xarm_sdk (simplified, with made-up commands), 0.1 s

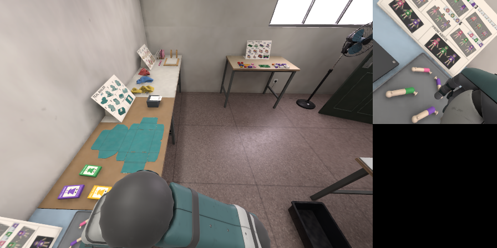R 101 513 887, 0 0 -100, 10 99 0, 53, tips 15 1 124, 15 93 125, 6 44 74. Base. Head -5 44. Camera 22 166 1629, 72 -6 -69, -8 -100 0
arm.set_servo_cartesian([100.5, 512.6, 886.7, 179.8, 0.1, 174.0])
arm.set_gripper_position(466)
arm.move_thumb(15.2, 0.8, 124.5)
arm.move_index(15.3, 93.1, 125.4)
arm.move_middle(5.8, 43.7, 74.0)
base.move(0.0, 0.0, 0.0)
head.move(-4.8, 43.7)

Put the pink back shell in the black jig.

arm.set_servo_cartesian([100.3, 512.8, 886.4, 179.8, 0.1, 174.0])
arm.set_gripper_position(468)
arm.move_thumb(15.3, 0.5, 124.4)
arm.move_index(15.3, 93.1, 125.3)
arm.move_middle(5.8, 43.7, 73.3)
base.move(-0.7, 0.0, -0.1)
